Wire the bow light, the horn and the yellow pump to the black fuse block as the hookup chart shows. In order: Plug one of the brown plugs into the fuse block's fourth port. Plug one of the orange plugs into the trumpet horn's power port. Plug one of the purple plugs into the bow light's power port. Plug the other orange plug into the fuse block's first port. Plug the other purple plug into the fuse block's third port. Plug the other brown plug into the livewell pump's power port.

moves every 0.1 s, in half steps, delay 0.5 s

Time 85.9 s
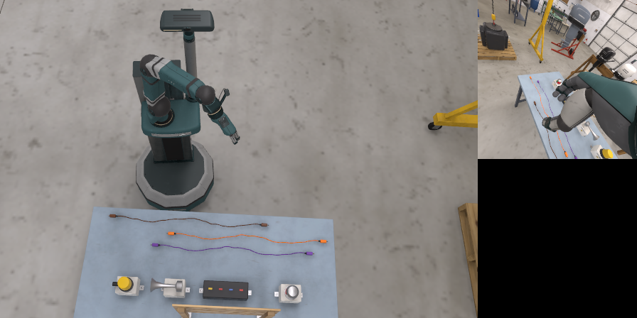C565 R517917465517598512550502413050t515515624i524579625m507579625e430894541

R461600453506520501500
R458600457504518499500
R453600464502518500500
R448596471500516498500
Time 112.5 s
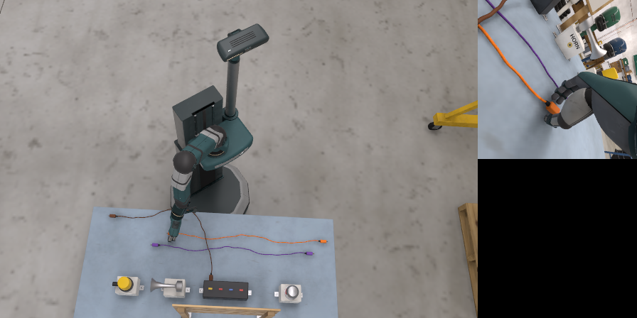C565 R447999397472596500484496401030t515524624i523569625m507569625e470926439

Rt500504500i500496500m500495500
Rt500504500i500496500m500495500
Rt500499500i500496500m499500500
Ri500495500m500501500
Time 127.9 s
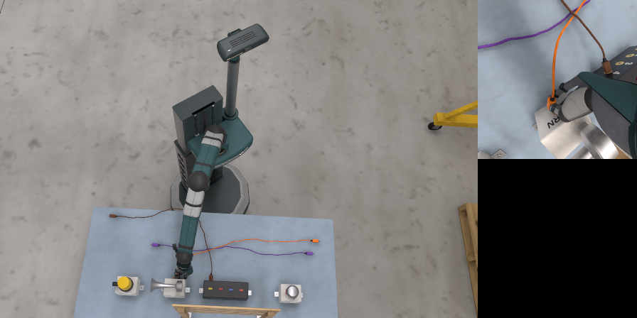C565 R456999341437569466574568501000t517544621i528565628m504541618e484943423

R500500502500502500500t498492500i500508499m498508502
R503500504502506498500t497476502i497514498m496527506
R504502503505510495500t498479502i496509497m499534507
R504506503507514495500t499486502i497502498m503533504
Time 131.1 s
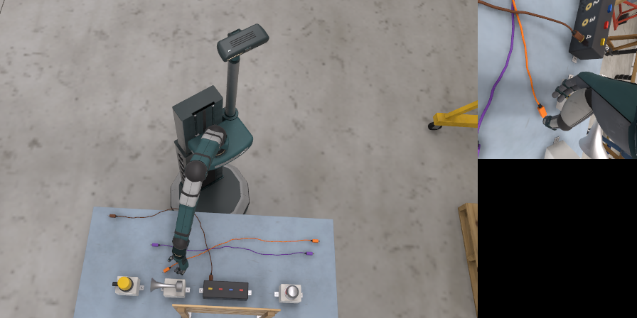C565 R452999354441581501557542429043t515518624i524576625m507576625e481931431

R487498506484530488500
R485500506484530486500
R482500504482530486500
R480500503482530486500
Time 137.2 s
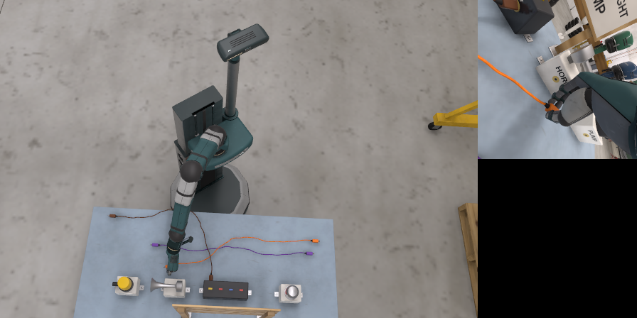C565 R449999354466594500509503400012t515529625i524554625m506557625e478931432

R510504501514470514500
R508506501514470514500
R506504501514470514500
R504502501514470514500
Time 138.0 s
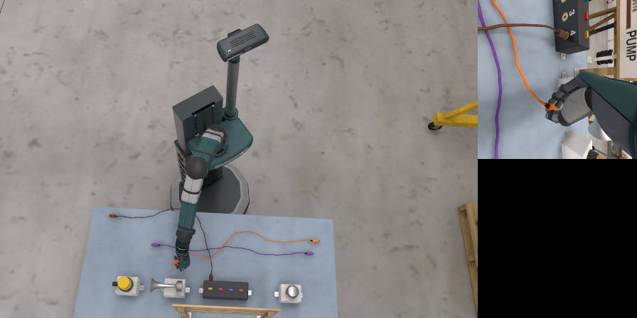C565 R457999357447585500547529416012t515529625i524554625m507557625e483928433

R504504501512468513500
R502504502512468513500
R502504502511468511500
R504504503511468511500
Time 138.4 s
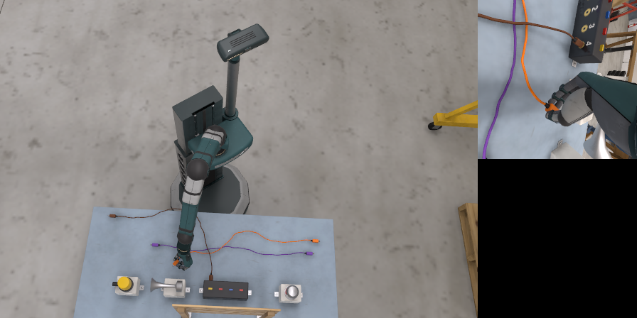C565 R457999357439579495561542432012t515529625i524554625m507557625e484929432

R504506501511470511500
R501506496509472509500
R500508488509476507500
R500508482507482505500
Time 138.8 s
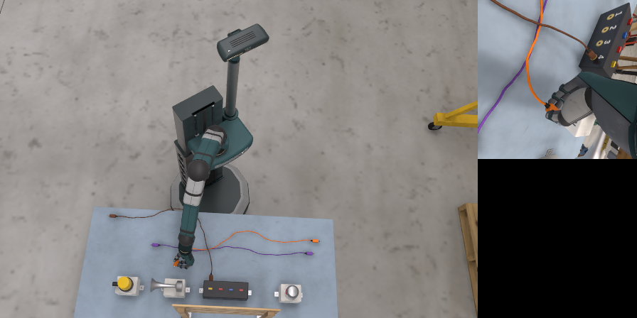C565 R458999357435574486570553453012t515529625i524554625m507557625e485930431

R499508480504488503500
R499506480
R500504484500498500500
R501504490
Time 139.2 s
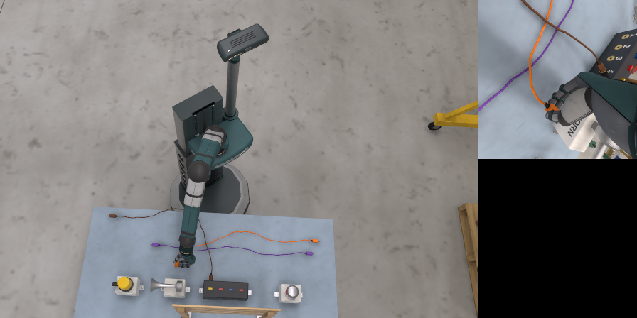C565 R458999356433571477574561472012t515529625i524554625m507557625e485932429

hold
hold
hold
R501498492496500501500
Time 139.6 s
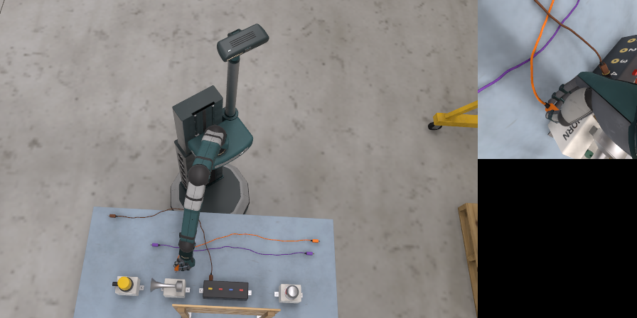C565 R458999352434571475575562478012t515529625i524554625m507557625e485935427

R500496484492498501500
R499496478
R499498478
R500500482498500500500t500514496
R500500486
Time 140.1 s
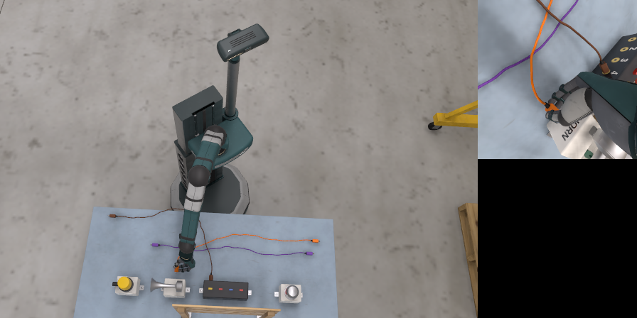C565 R458999351434570474575562477012t515529625i524554625m507557625e485936427

R500500488
R499500490
R499500492
R499500494
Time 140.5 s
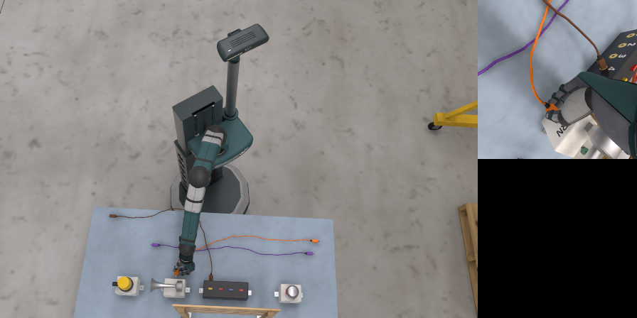C565 R458999346433569472575562476012t515529625i524554625m507557625e485937426

hold
R499498496m499493497
Rt501516495i498492497m499492496
Rt501518494i498491497
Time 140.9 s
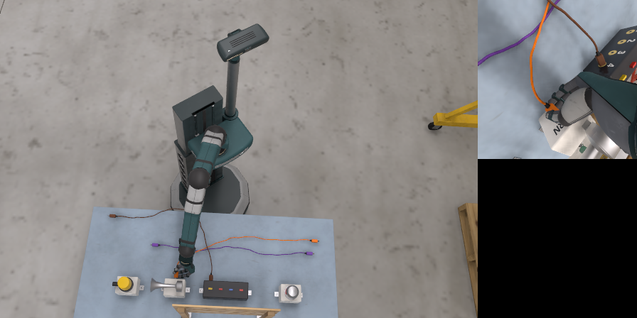C565 R458999344433569472575562475012t515529624i524554625m507558625e485939425

Rt502523492i497489496m499489495
Rt503534485i495483492m499484491
Rt504536483i495481491m499482490
Rt504537483i497479490m498481490
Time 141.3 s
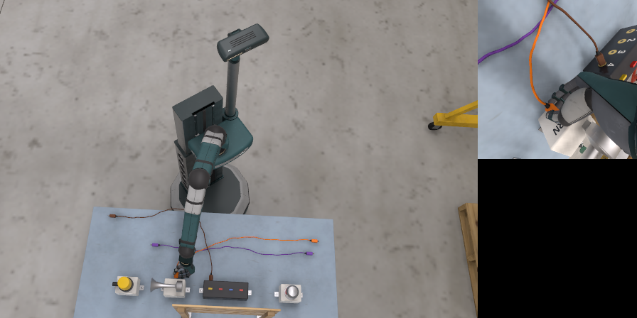C565 R458999344433569472575562476012t515529624i524554625m506558625e485939425

Rm499481490
hold
hold
hold
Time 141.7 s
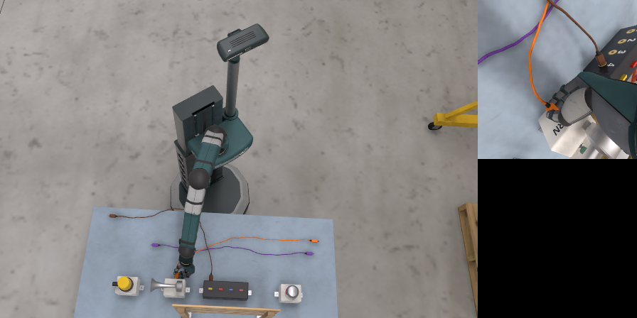C565 R458999344433569472575562476010t514532624i519555626m506558625e485939425

hold
hold
hold
hold
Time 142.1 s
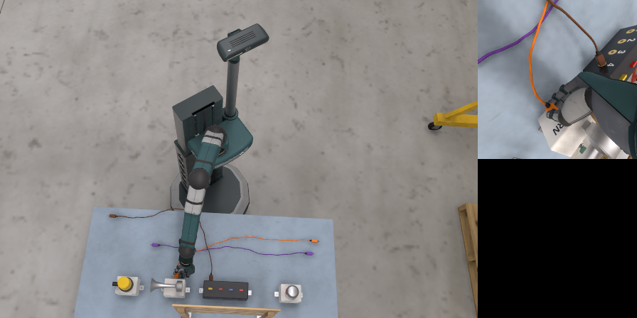C565 R458999344433569472575562476010t514531624i523554625m507558625e485939425

hold
hold
hold
hold
hold
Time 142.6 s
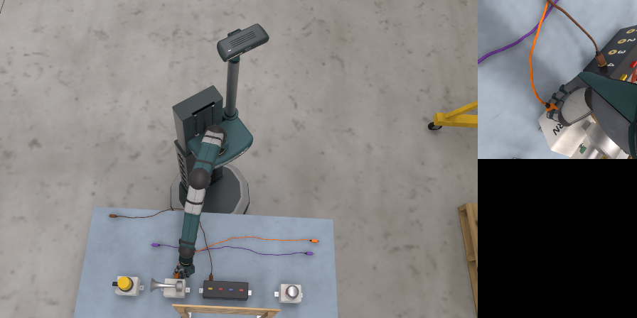C565 R458999344433569472575562476010t514531624i523554625m507558625e485939425

hold
hold
hold
hold
hold
hold
Rt506537483m498481489
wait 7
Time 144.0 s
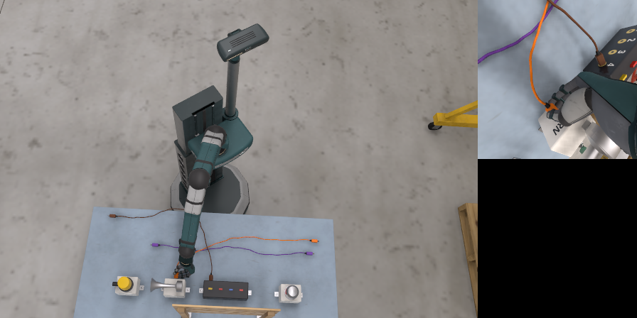C565 R458999344433569472575562476010t514531624i523554625m507557625e485939425

hold
hold
hold
hold
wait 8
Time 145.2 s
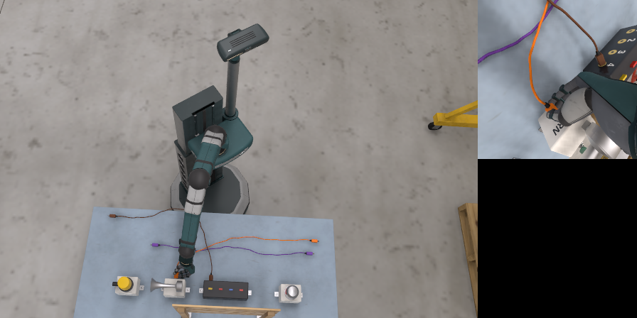C565 R458999344433569472575562476010t514531624i523554626m507557625e485939425

hold
hold
hold
Rt507537483m498481489
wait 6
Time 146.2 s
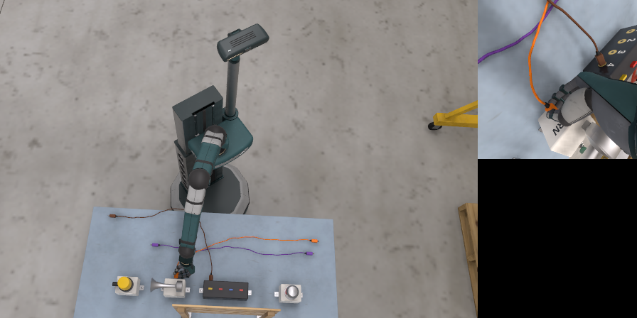C565 R458999344433569472575562476010t515531624i524554626m506557625e485939425

hold
hold
Rt504537483
hold
hold
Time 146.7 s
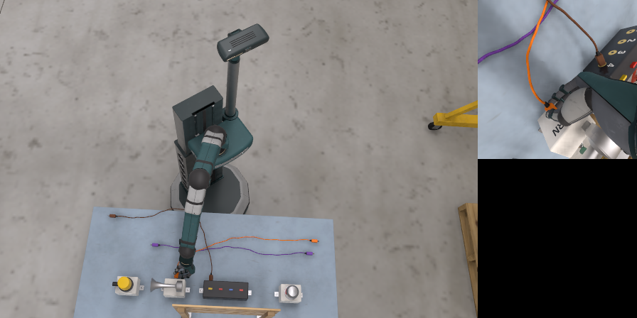C565 R458999343433569472575562476010t516530624i524554626m505557625e485939425

hold
hold
hold
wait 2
Rt503537483
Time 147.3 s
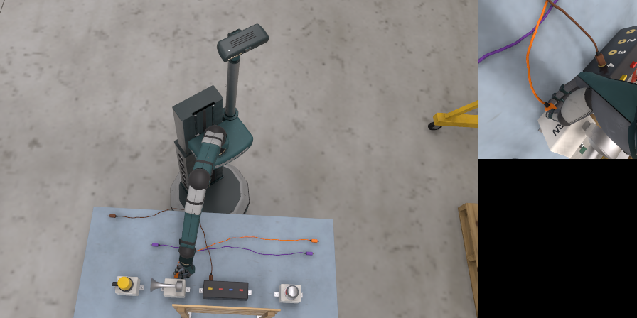C565 R458999343433569472575562476010t516531624i524554626m505557625e485939425

hold
hold
hold
hold
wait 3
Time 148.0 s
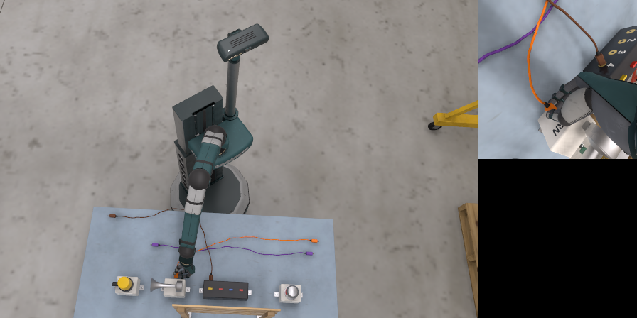C565 R458999343433569472575562476010t515531624i523554626m505557625e485939425

hold
hold
hold
hold
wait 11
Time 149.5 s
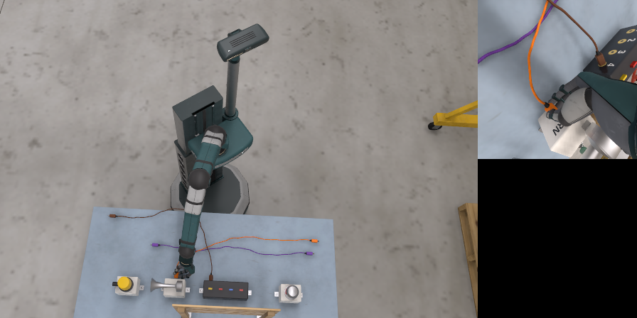C565 R458999343433569472575562476010t514531624i523554626m505557625e485939425

hold
hold
hold
hold
hold
hold
hold
Rt503537483
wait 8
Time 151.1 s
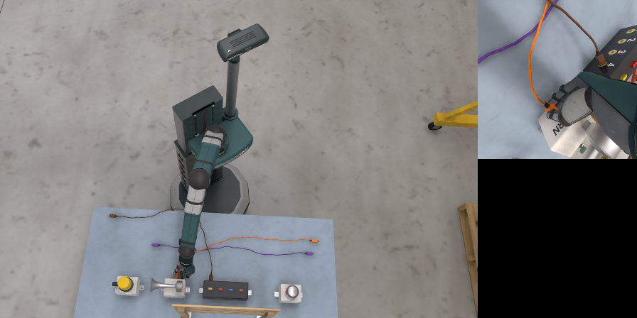C565 R458999343433569472575562476010t514531624i523554625m505557625e485939425

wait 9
R499498496
R499498494
R497496492
R496496488
R496496486
R496496484
R495494480
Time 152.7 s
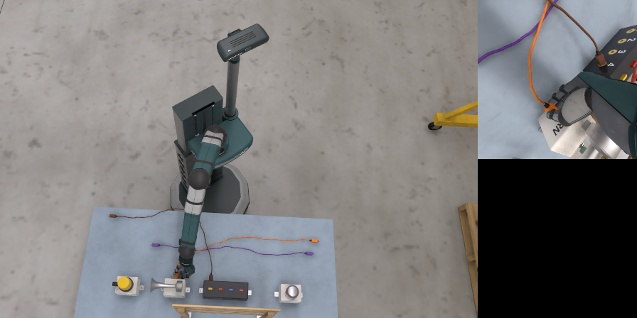C565 R458999343433569472575562476010t514531624i523554625m505557625e485939424

R495494478
R495496476
R495496476
R494496473t505538482i495481491m499482490
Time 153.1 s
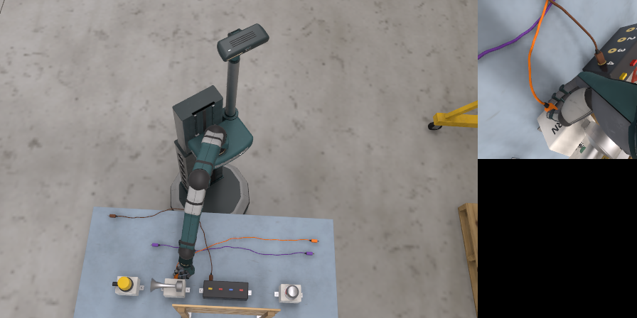C565 R458999342434569472575562476010t514531624i524554625m505557625e485940424

R500502498500500500500
hold
hold
hold
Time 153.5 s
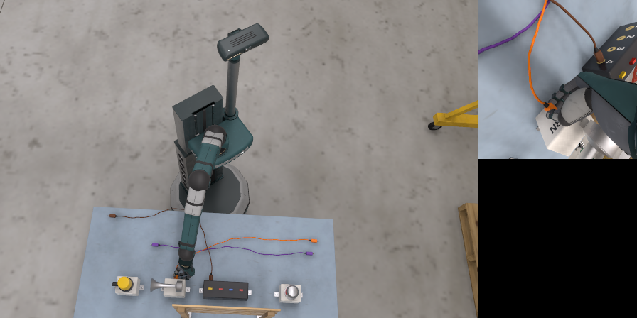C565 R458999341434570473575562477010t515530624i524554625m506557625e485942423

hold
hold
R500502502
R501502504
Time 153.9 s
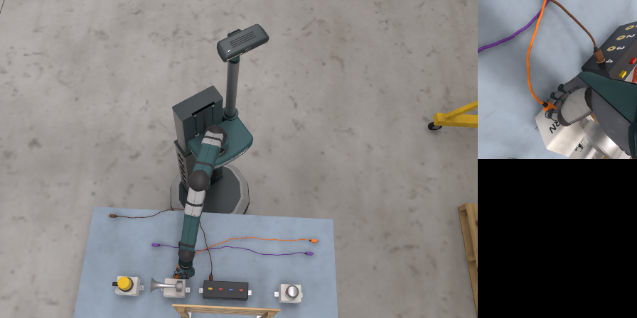C565 R458999341434570473575562476010t517530624i527553625m510556625e485941423

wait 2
R501500504t502521493i495491496m497491496
Rt501500500i500500501m500499500
R503500504t500498500i501502500m500502500
R503498506t500496500i501504500m501504500
R503496506t500492499i501515499m501511499
R505494507t500480499i499528499m500521500
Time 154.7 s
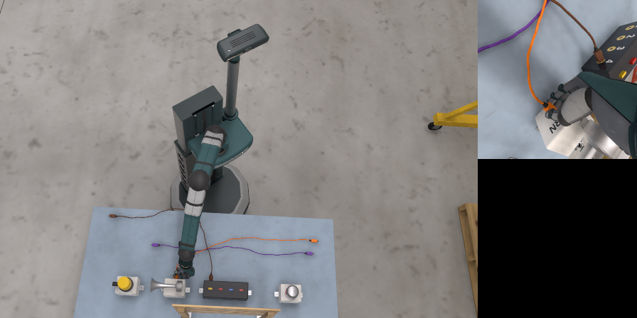C565 R458999341434570472575562476010t517530624i527553625m510557625e485941424

R510488513500498500500t499484500i499521500m499521500
R515480518t499491500i497514500m497514501
R522472529500498500500t499499500i497505500m496506500
R527466535
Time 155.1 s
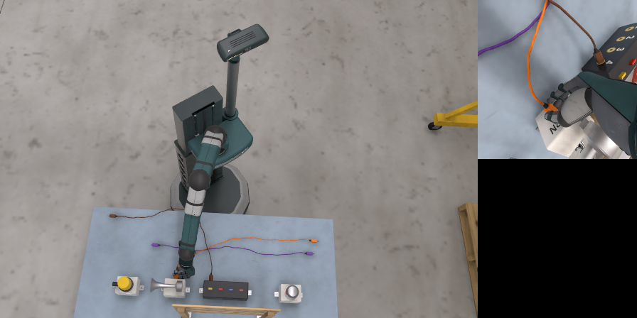C565 R458999342434570473575562477020t516525624i528559626m511562625e486940424

R537466535499502496500
R549470534501508494500i499500500
R564474530501514490500
R578476526500518488500
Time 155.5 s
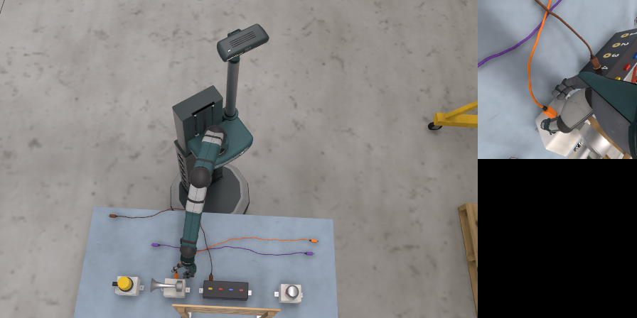C565 R462999346434570472575562477056t515510624i525581626m508582625e487935427

R591480520500522486500
R601482517502524484500
R607484516502526482500
R609482516502526482500
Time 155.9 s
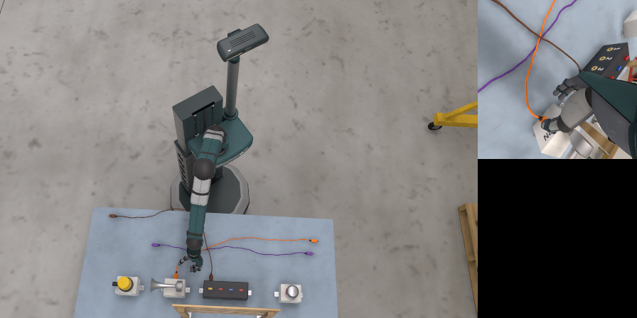C565 R472999353436572475577559473057t515511624i524582625m506583625e492926432

R609484516502526482500
R609486516502526484500
R609490514504524483500
R609492514502522484500
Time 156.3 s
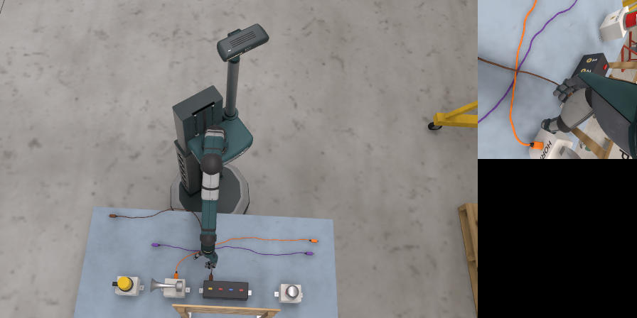C565 R493999357441580486577549460057t515511624i524582625m506583625e501921436

R610496512502520486500
R610502510502516486500
R610506510500514486500
R610508510500514486500
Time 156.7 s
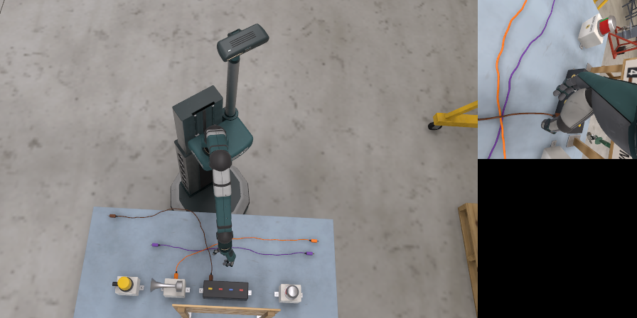C565 R516999361450587497574541446057t515511624i524582625m506583625e510919439

R610508508500514486500
R610510508500514486500
R610510510500516484500
R610510510500516484500
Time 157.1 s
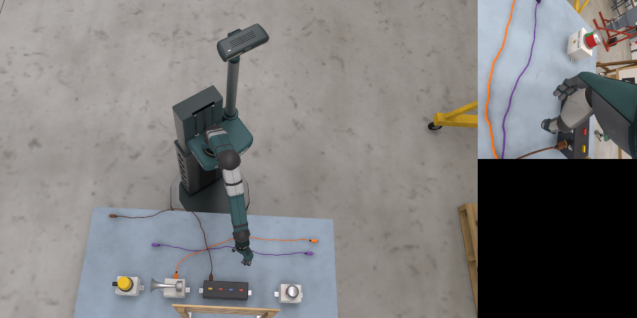C565 R539999363460591504570534437057t515511624i524582625m506583625e519920439

R608510510498518482500
R608512512497518478500
R607512512495520476500
R607512514495520474500
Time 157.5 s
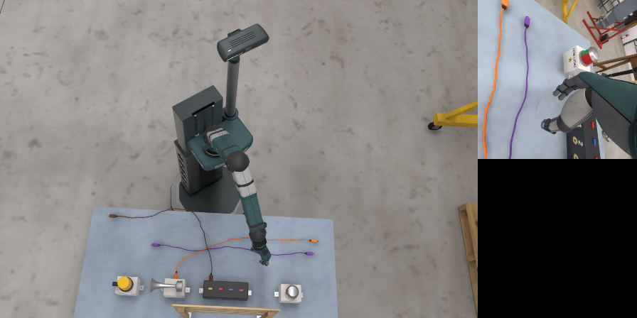C565 R562999365470595508566527430057t515511624i524582625m506583625e528924439

R607512514494520473500
R605514514496520470500
R603516513498520470500
R597518513500518470500
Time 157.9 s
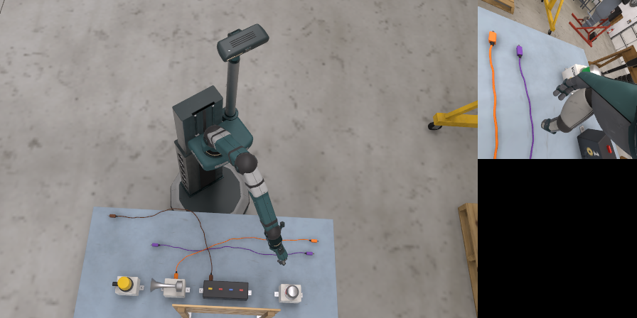C565 R586999366486599510559516421057t515511624i524582625m506583625e538929439

R584522511501516474500
R570526509501512478500
R549526506500508484500
R531524504498506488500
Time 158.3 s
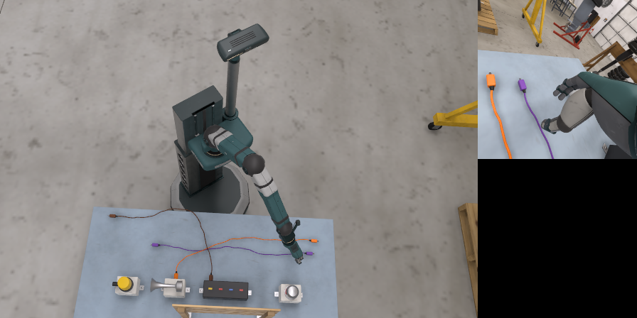C565 R609999369508599508549503413057t515511624i524582625m506583625e546935440

R514520502
R504516501
R502508500500500500500
hold
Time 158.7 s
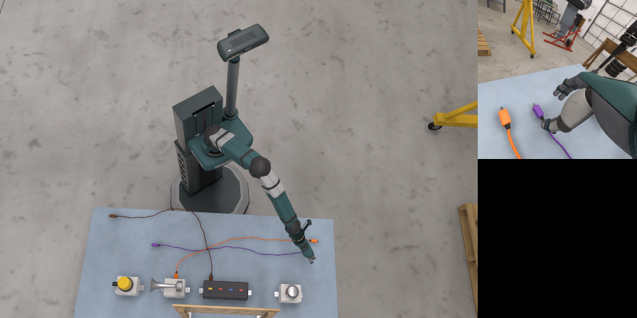C565 R624999370524597508540497408057t515511624i524582625m506583625e553943440

hold
hold
R498516502t500505500i500495500m500495500
R499532504
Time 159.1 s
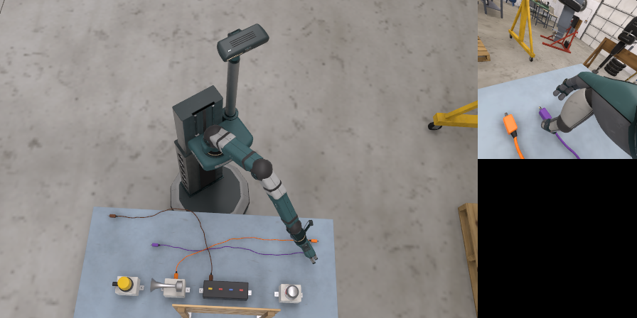C565 R626999370527596507539496408057t515511624i524582625m506583625e554946440

R498538502t500505500i500495500m500495500
R498534500t500504500i500495500m500495500
R498526500t500504500i500495500m500495500
R500516500t500504500i500495500m500495500
R500508502t500504500i500495500m500495500
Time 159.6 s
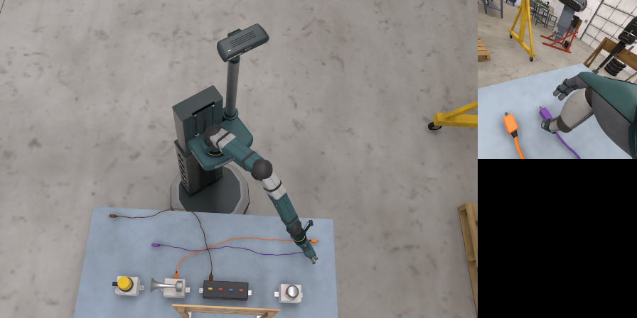C565 R626999371527596507539496408052t515513624i524580626m506580625e555948439

R500504500t500504500i500495500m500495500
Rt500504500i500495500m500495500
Rt500504500i500494500m500495500
Rt500504500i500494500m500495500
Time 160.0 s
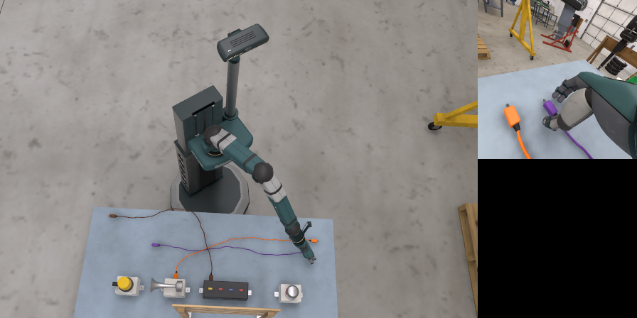C565 R626999371527596507539496408041t515518624i524574626m506574625e556952438

Rt500504500i500494500m500495500
Rt500504500i500494500m500495500
Rt500504500i500494500m500495500
Rt500505500i500494500m500495500
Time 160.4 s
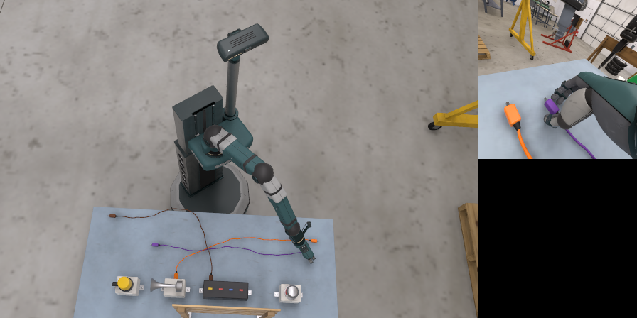C565 R626999371527596507539496408031t515523624i524568626m506569625e556952438

Rt499500500i500499499m500495500
Rt500499500m500495500
Rm500495500
Rm500495500
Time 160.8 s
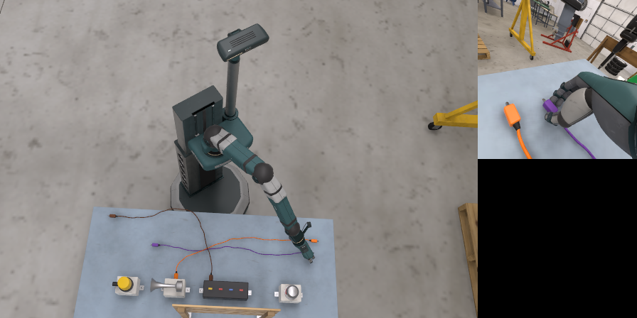C565 R626999371527596507539496408020t516527624i524561626m507563625e556952438

Ri500501500m500495500
R500502502m500495500
Rt500509498i499498500m499498499
Rt501517496i499494498m499496497
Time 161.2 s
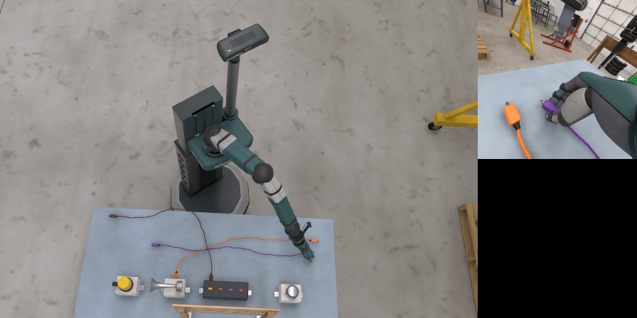C565 R626999371527596507539496408017t515527625i524559625m507557625e556952438

Rt501522493i498492497m499494495
Rt501519494i499492497m499492496
Rm499491496
R500500500i499492497
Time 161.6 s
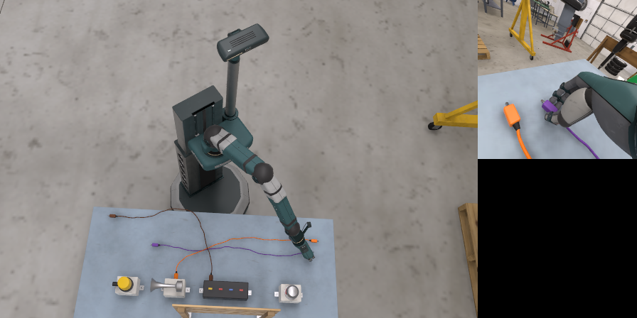C565 R626999371527596507539495408016t515526625i524560625m507553626e556952438

R500496500
R500488500
R498476498t501512497i499494499m500493497
R496466497502504498500
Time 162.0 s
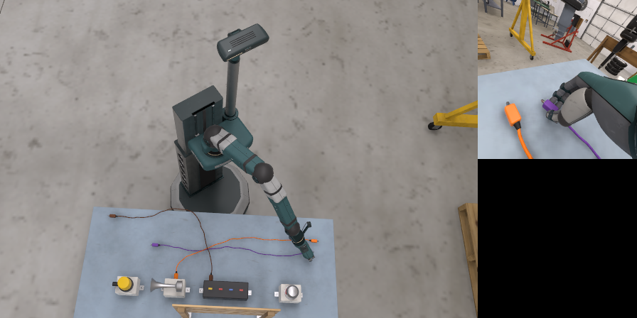C565 R626999371527596507539496408011t515530624i524559625m506555625e556952438

R489464491506508497500i499494498
R482466484510514497500
R473474477514518496500
R466482472515524494500
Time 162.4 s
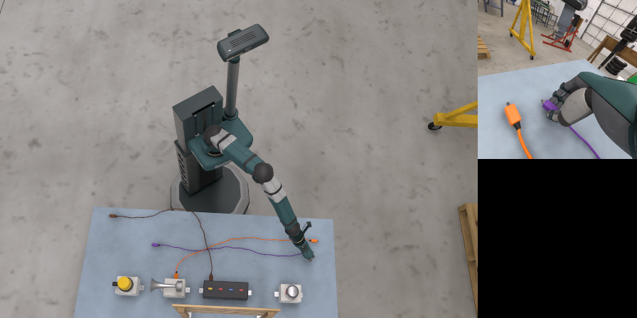C565 R626999371527596507539496408011t515530624i524558625m506555625e555950439

R462490471517528494500
R460494473517530492500
R462496475517530492500
R465498476515530490500
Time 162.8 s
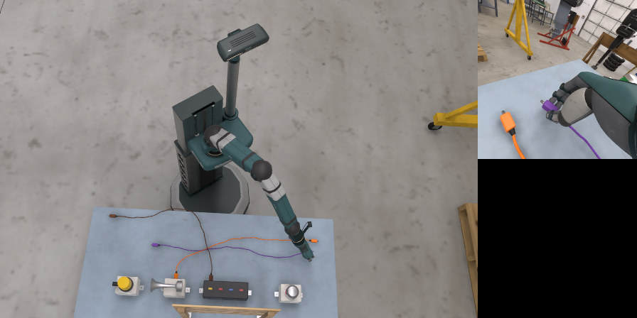C565 R623999369530595509532499405012t515529624i524558625m506555625e552945439

R467500480515532490500
R468502484515532488500
R470502484515532488500
R470502484515532488500
